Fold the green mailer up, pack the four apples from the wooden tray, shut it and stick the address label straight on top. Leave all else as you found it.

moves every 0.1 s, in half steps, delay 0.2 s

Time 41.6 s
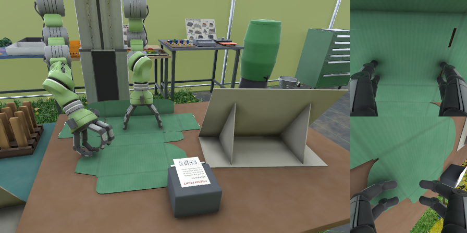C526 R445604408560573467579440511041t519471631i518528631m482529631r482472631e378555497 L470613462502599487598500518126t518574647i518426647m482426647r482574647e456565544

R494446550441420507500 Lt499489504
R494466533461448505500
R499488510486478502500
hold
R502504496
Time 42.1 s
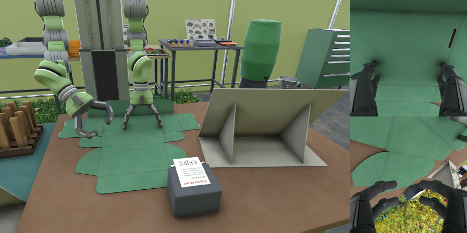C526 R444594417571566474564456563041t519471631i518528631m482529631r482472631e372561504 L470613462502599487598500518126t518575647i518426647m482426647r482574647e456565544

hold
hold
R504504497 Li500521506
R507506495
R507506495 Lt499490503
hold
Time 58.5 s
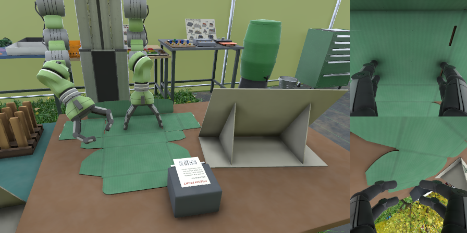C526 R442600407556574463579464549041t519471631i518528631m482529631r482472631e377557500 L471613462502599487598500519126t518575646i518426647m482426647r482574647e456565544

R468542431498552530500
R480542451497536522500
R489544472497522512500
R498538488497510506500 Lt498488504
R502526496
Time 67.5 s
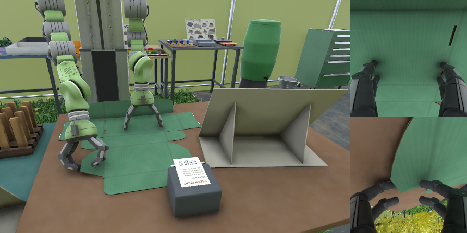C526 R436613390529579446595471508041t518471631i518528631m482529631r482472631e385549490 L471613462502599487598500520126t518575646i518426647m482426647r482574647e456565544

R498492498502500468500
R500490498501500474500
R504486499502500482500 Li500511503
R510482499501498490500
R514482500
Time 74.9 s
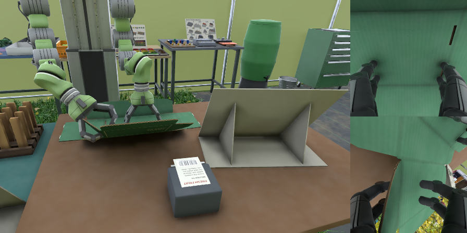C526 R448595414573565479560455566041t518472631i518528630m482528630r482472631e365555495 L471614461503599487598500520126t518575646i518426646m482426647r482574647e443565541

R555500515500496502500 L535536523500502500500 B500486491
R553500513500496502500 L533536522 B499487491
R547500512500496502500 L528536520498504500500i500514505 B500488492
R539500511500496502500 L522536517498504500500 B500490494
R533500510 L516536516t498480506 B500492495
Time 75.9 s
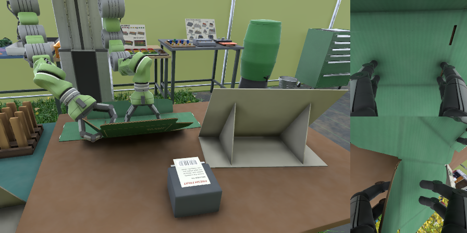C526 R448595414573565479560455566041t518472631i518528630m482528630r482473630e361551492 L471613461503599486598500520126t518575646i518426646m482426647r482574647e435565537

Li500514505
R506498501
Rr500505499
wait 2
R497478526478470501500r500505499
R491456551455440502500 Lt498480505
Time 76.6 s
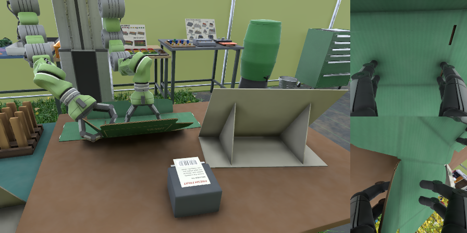C526 R448595414573565479560455566041t518472631i518528630m482528630r482472630e361551492 L471613461503599486598500520126t518575647i518426647m482426647r482574647e435565537

R479450570445430507500 Li500515505
R470456575446434513500
R464468578452442516500 Lt498480505
R460482574460450515500r500506499
R466494562472460511500
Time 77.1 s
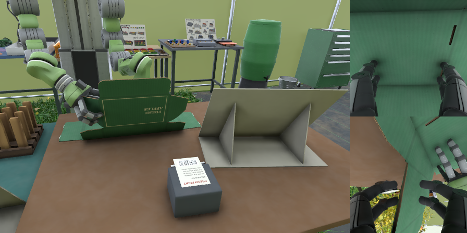C526 R439584433576564491513499599041t518472631i518528630m482528630r482474630e353559501 L471613462503599486598500520126t518575646i518425647m482426647r482574647e435565537

R472500549483470508500 Lt499481505
R483502526491484505500r500502499 Li500516505
R496504503500496502500
R520504466514516498500r500500499
R541508433529536492500r500499500
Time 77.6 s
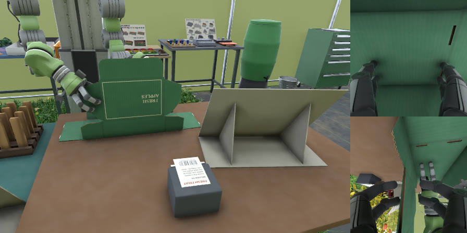C526 R435583442574567496496511599041t518472631i518528630m482528630r482475630e350563507 L471613462503599486598500520126t518575646i518425647m482426647r482574647e435565537

R555518414542552487500 Li500516505
R554530412550562486500r500498501
R540540420552566488500r500498501 Li500517505
R521544432549564492500r500498501
R504544450543558497500
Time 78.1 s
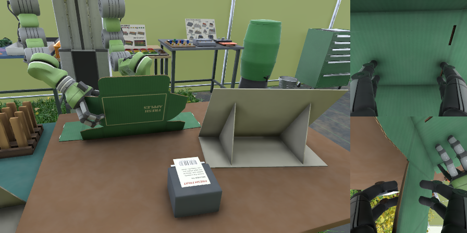C526 R446589422577563488537472589041t518472631i518529630m482528630r482473630e358554495 L471613462503599486598500520126t518575646i518425646m482426647r482574647e435565537

R495536463534550500500r500499500
R493522479520532501500r500499500
R495510491508514501500
R498502498 Lt499481506i500518505
hold
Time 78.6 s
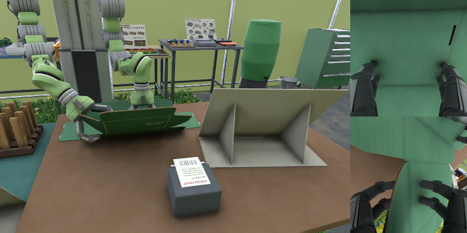C526 R446596414572566479562452561041t518472631i518529630m482529631r482472631e360550492 L471613462503599486598500520126t518575646i518425646m482426647r482574647e435565537

hold
hold
L499464504500504500500t500494502i500511502m500506500r500494500
L507398505t500497501i500513501m500511500r500489500
L530376506494518499500t501506498i500506498m500511500r500488500
Rr500499500 L546410522496534501500t500498499i500503500m500506502r500493502
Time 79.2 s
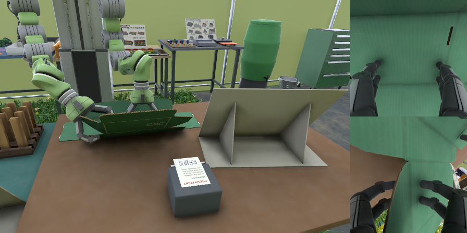C526 R446597413571567479563452561041t518472631i518529630m482528631r482472631e360551492 L472604461502599487598500519115t518568649i518437649m482432647r482568647e436561536

L567446531496550501500t500480503i500522503m500523504r500476504
L580468534494562501500t500497498i500500499m500502499r500499499
Rr500501500 L592484538494570501500t500500498m500498498r500502498
L598494539494574501500t500503497m500491497
L598498539494574501500t500496500i500501500m500502500r500498500
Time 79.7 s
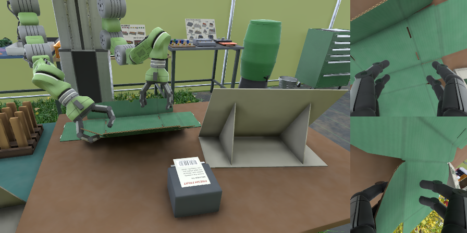C526 R446596414571567479563452561041t518472631i518529630m482528631r482471631e360551492 L489591469493598483596502473103t518564648i518445648m482444648r482556648e446555534

L592502540494570501500t500484501i500520501m500521501r500480501e570478485
L580516536494562501500t500499499i500498499m500498499r500502499e562480490
Re502496498 L569536531494552499500t500502499i500493499r500507499e553496493
L548558520496536499500
L529572512498522498500m500494499
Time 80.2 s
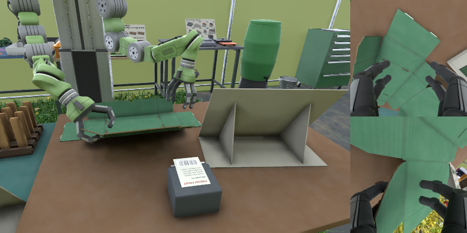C526 R446596414571567479563452561041t518472631i518529630m482528631r482471631e360551492 L512594478481597485564501423097t518558647i518445647m482445648r482555648e463551532

L511576507498510498500
L501572504
L496556501
L496536501501500496500
L496516501
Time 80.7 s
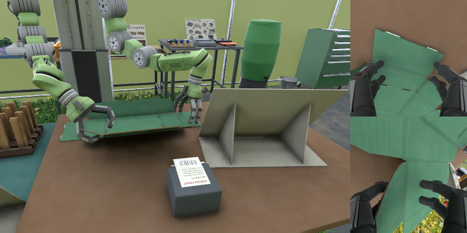C526 R446596413571567479563452561041t518472631i518529630m482528631r482472631e360551492 L517612479479597486556501417105t518561647i518439647m482439647r482560647e466558532

L496516503
Li500502501
hold
Li500503501
L495522505i500504501
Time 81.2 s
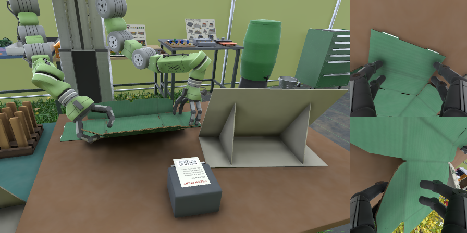C526 R446596414571567479563452561041t518472631i518529630m482528631r482471631e360550492 L517613479481597487556500417107t518560646i518437646m482439647r482560647e466559531

L495526505
L493530505t501502500i500505502
L495532505i500506502
Li500506503
Li500507503
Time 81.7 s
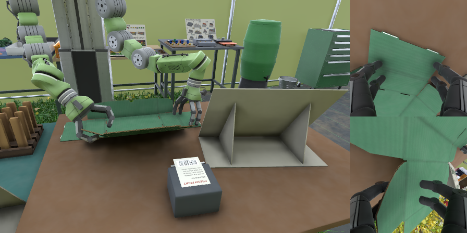C526 R445596414572567479563452561041t518472631i518529630m482528631r482471631e360550492 L517613479482597487556499417107t518560646i518436645m482439647r482560647e466559531

Li500508503
Lt502503501
R508502499502502500500 Li500509503
R530510490510512499500 L495534505i500510503
R548514484512514500500 L495536505t502504500
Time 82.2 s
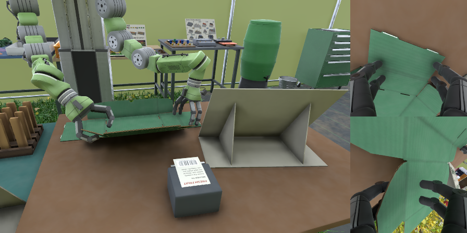C526 R446596413571567479564451560041t518472631i518529630m482528631r482471631e360550492 L517612479482598487556499417107t518560647i518437646m482439647r482560647e466559531

R534492504492488501500 Li500510503
R507470537467456502500 Lt501504499i500511503
R486456561451438502500
R479452572445432503500r500506498 Lt500505499i500512504
R468458579444432509500r500507498 Li500512504
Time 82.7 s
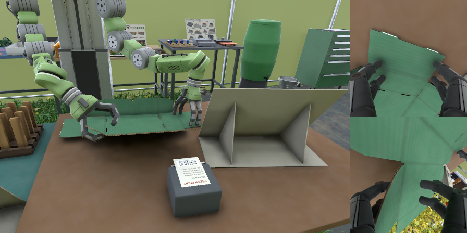C526 R448591418575564483550462578041t518471631i518529630m482528631r482467632e360551493 L517613479483598488556499417107t519560647i518437646m482439647r482560647e466559531

R457466581446434513500r500506498 Li500512504
R451478586452438514500r500505499 Li500513503
R450488590460444513500r500504499 Lt500504500
R458498595476458511500
R468508597489470509500 Li500514503
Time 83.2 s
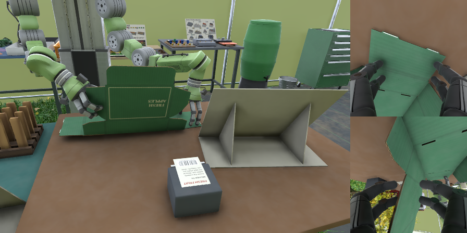C526 R436584440575566495500507600041t518472631i518529630m482528631r482472630e351561506 L517613479482598488556500417107t519561647i518437647m482439647r482560647e466559530

R480522592497476512500
R489532585498478516500
R498540576497480520500r500502499
R502542567497482522500
R503542555499484520500r500501500 Li500514502
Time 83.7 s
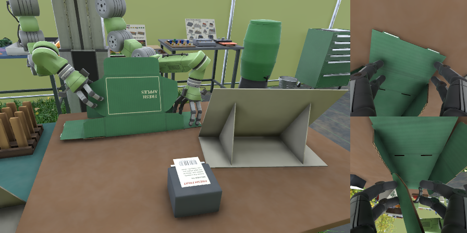C526 R430590464565576506477512597041t518471631i518529630m482528631r482474630e346567518 L517612479482598488556500417107t518561647i518438647m482439647r482560647e466559530

R503538543500488518500r500500501
R502532531500492512500r500498501
R502522518501494508500t501501499
R503514510 Li500514503
Rt500503499 Lt500502500
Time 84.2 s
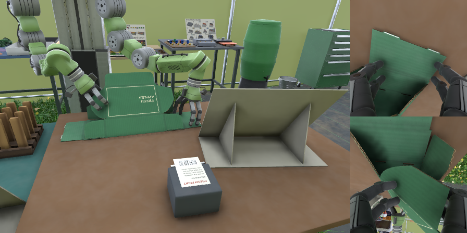C526 R429597473556582510468510594043t518470631i518529630m482528631r482473630e347568522 L517613479482598488556500417107t518562647i518439646m482439647r482560647e466559531

Rt500504500r500499500 Li500515503
R504506501
Rt500505500 Lt501501500
Ri500499501
Rt500505500
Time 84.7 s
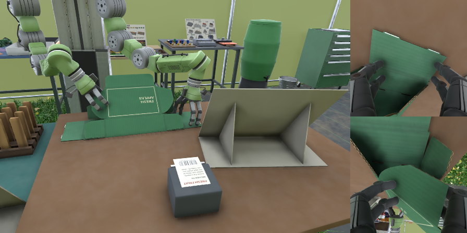C526 R429598473555583510468510594043t519470631i518529630m482528631r482472630e347568522 L517613479482598488556500417107t518562647i518439646m482439647r482560647e466559531

Li500515504
Ri500498500 Lt501500500
Rt500505499 Li500516504
hold
R499502496t499501500i500502500m500504501r500496501
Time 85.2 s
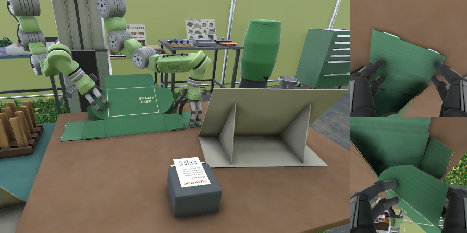C526 R428598473555583510468510594043t519471631i518530631m482528631r482472630e347568523 L517613479482598489556500417107t518561646i518438646m482439647r482560647e467559530

R476490483t499495507i500509509m500510509r500490509
R451478470502502502500t499487514i500517517m500515516r500485516 Lt501500500
R430468465501506504500t500483515i500515514m500514514r500486514 Li500517503
R419468474503514508500t500488509i500509507m500510508r500490508
R414476495507536521500m500504502
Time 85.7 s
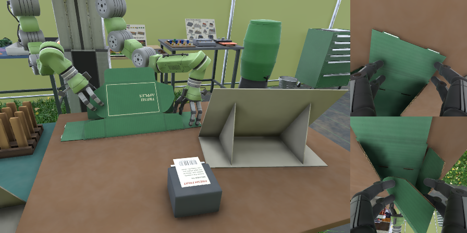C526 R419593469555583509470509595069t518460643i518545646m482543645r482456644e343567522 L517613479482598489556501417107t518561646i518438646m482439647r482560647e467558530

R419486518510558534500t501497500e475494541 Lt501500501i500518503
R442500541513572540500t501499500
R467518552513574542500t501498500
R484538550513570540500t500499500 Lt501499501i500518503
R493544539510558534500
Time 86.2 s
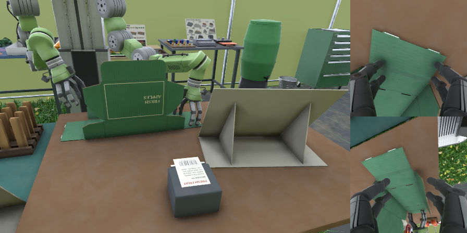C526 R400592474532595495518499598078t519453647i518547647m482547647r482452647e337565532 L517613479482598489555501417107t518562646i518439646m482439647r482560647e467558530

R499530520505534521500 L494538503t501498501
R503510504
hold
Lt501497501
hold
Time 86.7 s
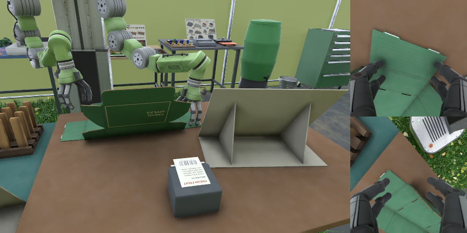C526 R398598480515599493544500590079t518452647i518547647m482547647r482452647e338563534 L517613479482598489556500417107t518562647i518439646m482439647r482560647e466559530

hold
R508502499
R510502499502500500500
Lt501496501
Li500518503
hold
Rm500499500
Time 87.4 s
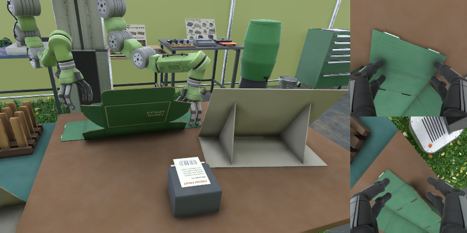C526 R398598480515599494544499590079t518452647i518547647m482547647r482452647e338563534 L517613479482598488556500417107t518562647i518439646m482439647r482560647e466559530

R504488482500500498500t500506497i500495497m500494496r500506498 Lt501495501
R506470456501500496500t500510491i500489489m500488488r500511490
R508456440499502492500t500512488i500488487m500487485r500512488
R508452437499502492500t500513487i500488487m500488488r500512486
R508452437499502492500t500509494i500499500m500500501r500502499 L494538503t501495501i500519504
R508452437499502492500t500504502i500493501m500494501r500507501
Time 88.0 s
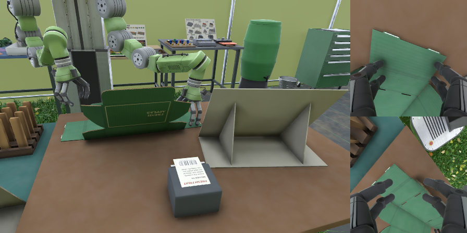C526 R399591471520598493544497590055t518464637i518535636m482534634r482464637e342559527 L517613479482598488556500417107t518562647i518438646m482439647r482560647e466559530

R508454437499502492500t500493506i500499497m500499498r500501497 Lt501495501
R508452437499502492500t500496499 Lt501495501i500520503
R508450437499502492500t500501494r500500495
R508452438499502492500t500505494i500499499m500499499r500501499
R508452438499502490500t500504497r500502500 Li500521503
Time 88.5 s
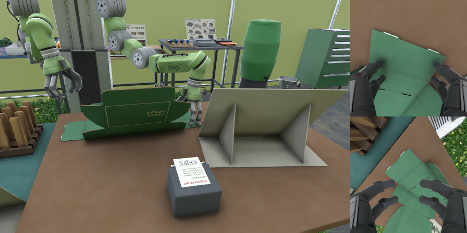C526 R400577453528596493545493589048t518467634i518530631m482530631r482470631e346551515 L517613479482598489555500417107t519561646i518438647m482439647r482560647e467558530

R508454438499502490500t500503500i500493498m500493498r500507498
R508454437499502492500t500510496i500483493m500484493r500517493
R508452437499502492500t500501500i500500501m500501500r500499500
R508452438499502492500i500505502m500505502r500495502
R508452438499502492500 Li500522503
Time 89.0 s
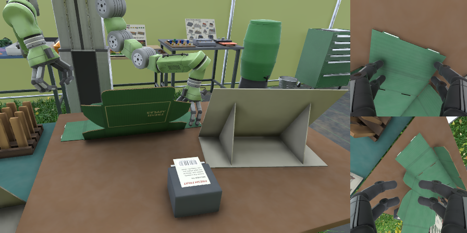C526 R401565438535594493546490588029t518475629i518520627m482520627r482480627e349541502 L517613479482598489555500417107t519561646i518438647m482439647r482560647e467559530

R508452438497502490500e504468450
R508452438497502490500e502466452
R508452438499504492500e502460452
R508450437499504492500e502454454 L494536503
R510454439499502490500e500456454 Li500523503
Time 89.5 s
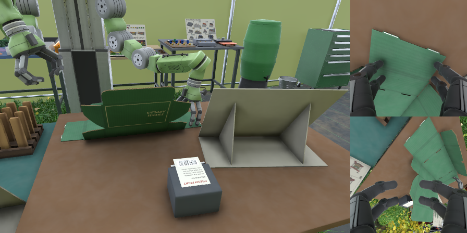C526 R402552422542590492546486588041t518472631i518528631m482528631r482472631e350530488 L517613479482598489555500417107t519561646i518438647m482439647r482560647e466559530

R510454439497502490500 Lt501494502
R508454438497502492500
R508452438497502492500 Li500524502
R510454439499504492500
R510456441499504492500 Lt501494501
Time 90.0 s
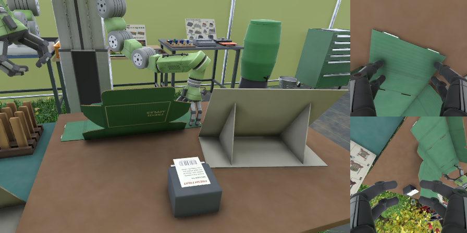C526 R403540406549587492546482587041t518472631i518529631m482528631r482472631e350515476 L517612479482598488556500417107t519561647i518438647m482439647r482560647e466559530

R512466451497502492500
R517482462497502490500
R522510485497504490500 Li500525503
R528534506499504492500
R533554522499502492500
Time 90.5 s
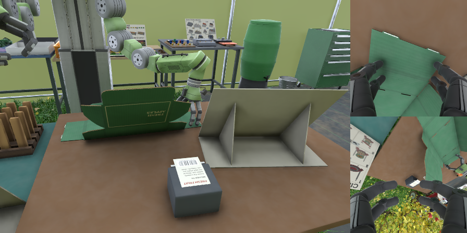C526 R405531394556582491546478586041t518472631i518529631m482528631r482472631e349505469 L517613479482598488556500417107t519561647i518438646m482439647r482560647e466559531

R536562531499502492500 Lt500494501i500526503
R536568535499502492500
R536568535499502490500
R536568535501500490500
R536568535501500490500 Li500527503
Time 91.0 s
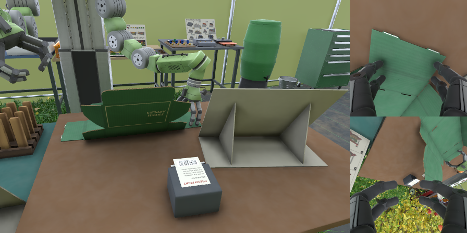C526 R412545400562577488546476585041t518472631i518529631m482528631r482472631e350525477 L517613479482598488556500417107t518561647i518438646m482439647r482560647e466559531

R534566535501502492500
R534568535501502492500 Lt501494501
R534566535499500492500
R534568535499500490500 Li500528503
R534568535501502490500
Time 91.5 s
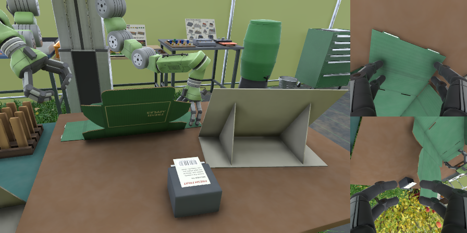C526 R420562409568572488545472585041t518472631i518529631m482528631r482472631e351542486 L517613479482598488556500417107t518561647i518438646m482439647r482560647e466559531

R534566535501502492500
R534566535499502492500
R534568537499502490500 Lt501494501
R534568537501502490500 Li500529503
R534566535501502492500
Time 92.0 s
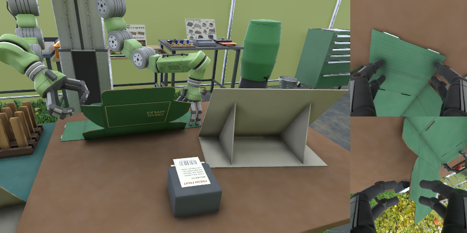C526 R428580420574565486544468584041t518472631i518529631m482528631r482472631e350556496 L517613479482598488556500417107t518561647i518438646m482439647r482560647e466559530

R527552526499500494500
R513526512 L494536503t501493501i500529503
hold
hold
R506502499 Li500530503
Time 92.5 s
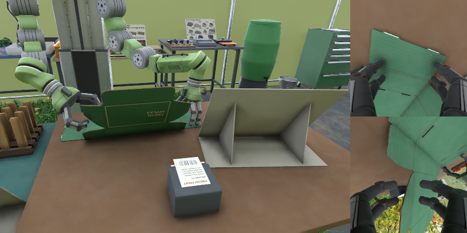C526 R433590425577562486542466584041t518472631i518529631m482528631r482472631e350562501 L517613479482598488556500417107t518561646i518438646m482439647r482560647e466559530

R521502495
R535502490
R542500489
R541502491
R541498491498498500500 Lt501492502
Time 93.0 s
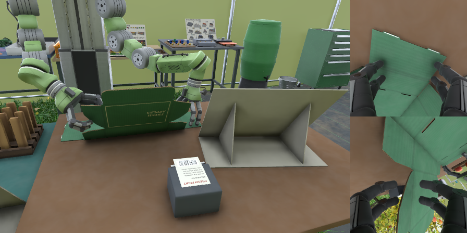C526 R438590423578562486542466584041t518472631i518529631m482528631r482472631e353559499 L517613479482598489556501417107t518561646i518438646m482439647r482560647e466559530

R541496495496496501500
R538492501490488503500 Li500531503
R535492507485484504500
R527494507488488502500
hold
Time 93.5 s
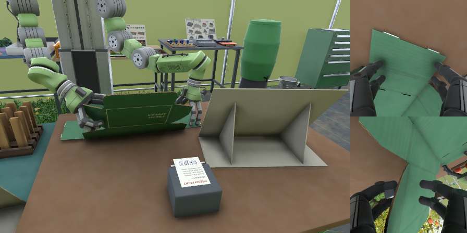C526 R447588423578562488536472589041t518472631i518529631m482528631r482471631e358555495 L517613479482598489556500417107t518561647i518439647m482439647r482560647e466559530

hold
R506504501500500502500
Lt501491501
R506504503500498502500r500502500
R501500508496494503500 Li500531502
R483488536477474509500
R463478566458452515500
